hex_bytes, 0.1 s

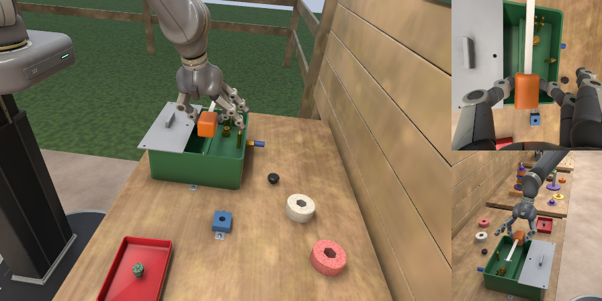R -25 375 692, 18 94 29, 98 -15 -13, 42, tips 0 -34 175, 30 103 173, 0 32 177, -30 95 176. Base. Camera 565, 4 58 82, 100 -6 0

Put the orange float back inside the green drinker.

7FF88A853800800800D1E8008008008007F2804800800800800800800800800800
